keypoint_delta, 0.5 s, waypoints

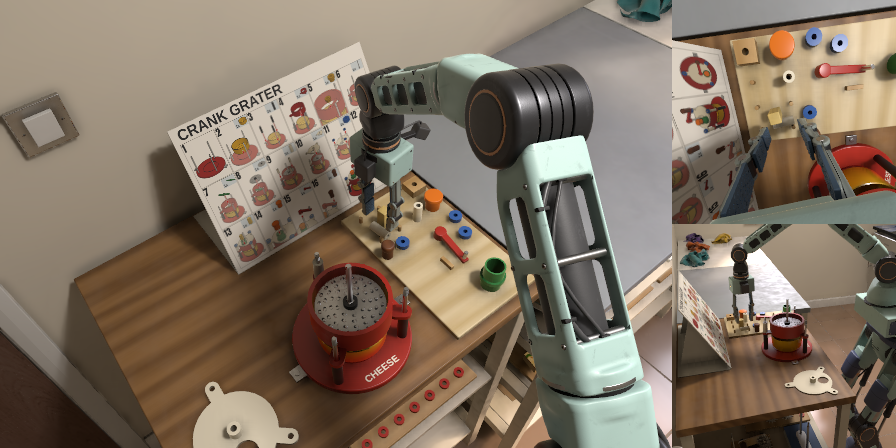R 44 811 701, 0 100 0, 70 0 -71, 49. Base. Camera 889, -4 77 64, 100 5 0

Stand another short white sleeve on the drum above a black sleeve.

R500536501500500501499500500 B500500500
